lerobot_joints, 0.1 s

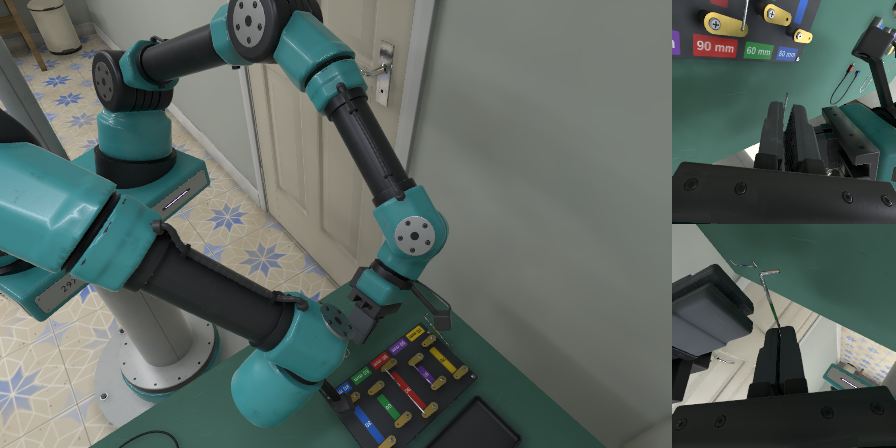R joints -6 56 83 42 56 0, 646 -27 77, -14 79 -59, -42 -59 -69, 1. L joints -12 62 68 28 59 -16, 703 -15 78, -18 -67 -72, -16 -70 69, 7. Camera 827 -322 657, -33 62 -71, 87 49 1
{"right_j1.pos": -6.1, "right_j2.pos": 55.5, "right_j3.pos": 82.7, "right_j4.pos": 42.2, "right_j5.pos": 55.8, "right_j6.pos": 0.0, "right_grip.pos": 1, "left_j1.pos": -11.9, "left_j2.pos": 61.8, "left_j3.pos": 68.4, "left_j4.pos": 28.5, "left_j5.pos": 59.4, "left_j6.pos": -16.1, "left_grip.pos": 7}

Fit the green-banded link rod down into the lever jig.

{"right_j1.pos": -6.1, "right_j2.pos": 55.5, "right_j3.pos": 82.7, "right_j4.pos": 42.1, "right_j5.pos": 55.9, "right_j6.pos": 0.1, "right_grip.pos": 0, "left_j1.pos": -12.1, "left_j2.pos": 62.3, "left_j3.pos": 68.7, "left_j4.pos": 29.4, "left_j5.pos": 58.3, "left_j6.pos": -18.0, "left_grip.pos": 9}
